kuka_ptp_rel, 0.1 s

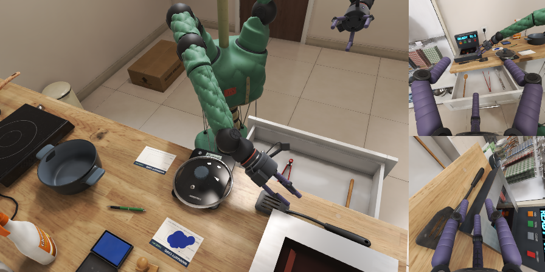R joints 5 47 38 29 47 31 5, 851 -107 247, 66 53 -53, 41 33 85, 37. L joints 42 -10 26 111 77 76 58, 463 285 460, 68 -73 -7, -68 -66 30, 102. Torso joints 247. Camera 1152 -398 946, -65 13 -75, 29 95 -9

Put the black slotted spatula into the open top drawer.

R: PTP_REL {A1 -0.12, A2 2.20, A3 -1.30, A4 -1.08, A5 -0.29, A6 0.05, A7 0.40}
